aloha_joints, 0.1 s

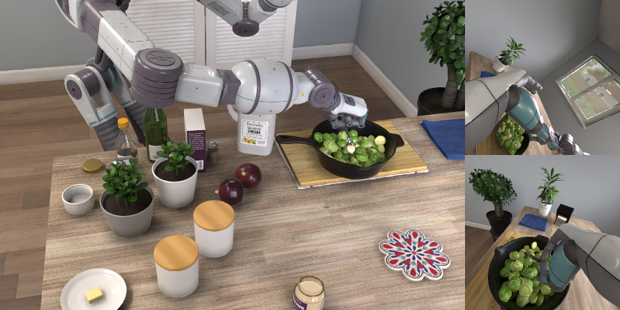R joints 107 28 -98 82 87 -32 24, 833 76 174, -11 32 -94, 82 57 10, 0, tips 24 45 133, 28 65 136, 9 55 88. L joints 37 45 17 129 69 -59 85, 651 306 509, 40 -90 -16, -91 -41 6, 119, tips 21 13 152, 30 -130 154, 6 -130 154. Torso joints 473. Camera 1230 -1249 1067, -42 68 -61, 84 54 2
[0.651, 0.782, 0.303, 2.246, 1.201, -1.036, 1.485, 1.00, 0.021, 0.013, 0.152, 0.030, -0.130, 0.154, 0.006, -0.130, 0.154, 1.861, 0.497, -1.706, 1.434, 1.522, -0.554, 0.423, 0.00, 0.024, 0.045, 0.133, 0.028, 0.065, 0.136, 0.009, 0.055, 0.088, 0.473]

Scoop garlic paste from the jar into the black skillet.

[0.654, 0.783, 0.303, 2.246, 1.201, -1.037, 1.487, 1.00, 0.021, 0.013, 0.152, 0.030, -0.130, 0.154, 0.006, -0.130, 0.154, 1.804, 0.451, -1.621, 1.367, 1.714, -0.593, 0.232, 0.00, 0.025, 0.048, 0.132, 0.029, 0.062, 0.134, 0.009, 0.055, 0.088, 0.472]
